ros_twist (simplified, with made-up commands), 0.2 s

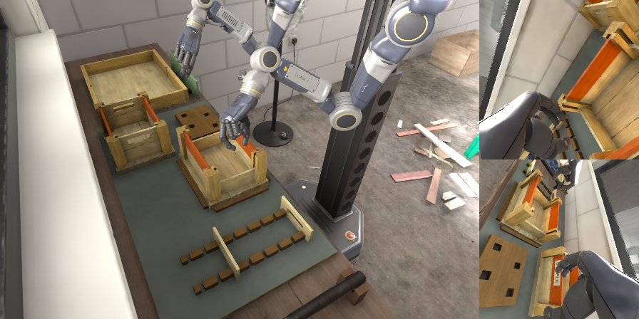R 455 -350 1027, 36 -19 -91, 46 89 0, 61, tips 15 9 124, 24 84 126, 6 84 125, -10 40 66, -22 39 60. L 471 75 987, 3 38 -92, -100 3 -2, 24, tips 15 -27 124, 23 -66 125, 6 -66 125, -10 -40 64, -21 -39 58. Base. Camera 783 668 1550, -34 -65 -68, -88 48 -1

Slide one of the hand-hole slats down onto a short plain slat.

right_twist: {linear: {x: 0.000, y: 0.000, z: 0.000}, angular: {x: 0.00, y: 0.00, z: 0.00}}
right_gripper: {position: 0.060}
right_thumb: {thumb_x: 0.000, thumb_y: 0.000, thumb_z: 0.000}
right_index: {index_x: 0.000, index_y: 0.000, index_z: 0.000}
right_middle: {middle_x: 0.000, middle_y: 0.000, middle_z: 0.000}
right_ring: {ring_x: 0.000, ring_y: 0.000, ring_z: 0.000}
right_little: {little_x: 0.000, little_y: 0.000, little_z: 0.000}
left_twist: {linear: {x: 0.143, y: 0.193, z: -0.006}, angular: {x: -0.03, y: 0.05, z: 0.05}}
left_gripper: {position: 0.024}
left_thumb: {thumb_x: 0.000, thumb_y: 0.000, thumb_z: 0.000}
left_index: {index_x: 0.000, index_y: 0.000, index_z: 0.000}
left_middle: {middle_x: 0.000, middle_y: 0.000, middle_z: 0.000}
left_ring: {ring_x: 0.000, ring_y: 0.000, ring_z: 0.005}
left_little: {little_x: 0.000, little_y: 0.000, little_z: 0.000}
cmd_vel: {linear: {x: 0.000, y: 0.000}, angular: {z: 0.00}}
